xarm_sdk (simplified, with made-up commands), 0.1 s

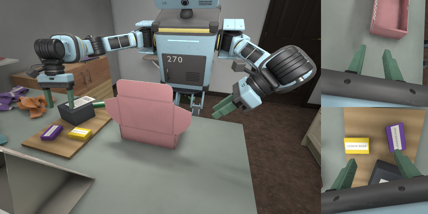R 671 -377 998, 20 6 -98, 27 -96 0, 73. L 620 203 1041, -3 -67 -74, -100 4 1, 34. Base. Camera 1091 163 1305, -83 -26 -49, -30 96 -1
right.set_servo_cartesian([671.0, -377.1, 998.2, -179.9, -12.0, 15.5])
right.set_gripper_position(565)
left.set_servo_cartesian([620.2, 203.0, 1040.5, 179.3, -42.0, -91.6])
left.set_gripper_position(261)
base.move(0.0, 0.0, 0.0)

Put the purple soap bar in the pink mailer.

right.set_servo_cartesian([670.9, -377.4, 997.6, -179.9, -12.0, 15.5])
left.set_servo_cartesian([620.1, 202.2, 1040.5, 179.3, -41.9, -91.6])
base.move(11.5, -28.3, 0.3)
